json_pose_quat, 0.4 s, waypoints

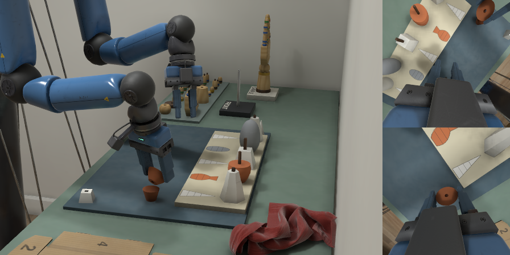R 446 -237 840, 13 26 -96, 89 -45 0, 53. L 461 -22 919, 15 -34 -93, -91 -40 0, 29. Base. Camera 789 -1463 1382, -20 93 -32, 98 22 1
{"right": {"position": [0.446, -0.237, 0.840], "rotation": [0.076, -0.842, -0.520, -0.123], "gripper": 0.053}, "left": {"position": [0.461, -0.022, 0.919], "rotation": [0.105, 0.823, -0.536, 0.157], "gripper": 0.029}, "base": [0.000, 0.000, 0.000]}

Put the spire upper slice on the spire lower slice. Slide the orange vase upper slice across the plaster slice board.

{"right": {"position": [0.423, -0.236, 0.842], "rotation": [-0.022, -0.774, -0.633, 0.029], "gripper": 0.047}}
